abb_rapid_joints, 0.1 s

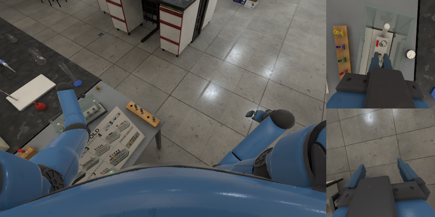R joints 52 -1 125 6 -96 -11, 357 -529 225, 37 -30 -88, -63 -78 0, 94. L joints 29 34 53 -23 -92 101, 502 553 106, -26 30 -92, 76 65 0, 14. Torso joints 827. Base. Camera 96 -4 885, 48 -3 -88, -6 -100 0
T_ROB_R: MoveAbsJ [51.6,-1.3,124.7,5.8,-95.6,-10.7], vmax, fine, tool0;
T_ROB_R: g_MoveTo 94.0;
T_ROB_L: MoveAbsJ [29.4,34.3,53.0,-22.9,-92.0,101.2], vmax, fine, tool0;
T_ROB_L: g_MoveTo 14.3;
Set_torso [827.2];
Set_base [0.0,0.0,0.0];

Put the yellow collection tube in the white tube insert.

T_ROB_R: MoveAbsJ [51.5,-1.3,124.7,5.7,-95.6,-10.6], vmax, fine, tool0;
T_ROB_L: MoveAbsJ [29.5,34.5,52.3,-22.8,-91.4,101.3], vmax, fine, tool0;
T_ROB_L: g_MoveTo 0.3;
Set_base [0.0,0.1,0.0];
